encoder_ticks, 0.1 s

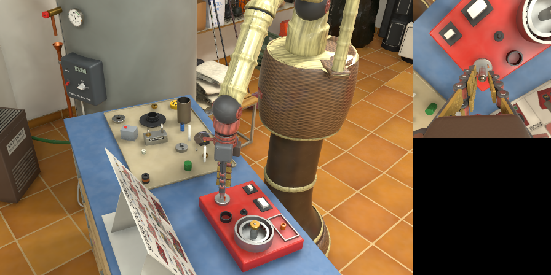R joints -51 46 28 69 0 38 -110, 458 527 116, 0 0 -100, 33 95 0, 23. Torso joints 448. Base. Camera 685 1513 997, -14 -81 -57, -99 15 2
1470,2566,2366,2831,2051,2475,792,23,448,0,0,2048

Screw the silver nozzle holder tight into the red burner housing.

1469,2569,2364,2827,2049,2480,461,23,448,0,0,2048
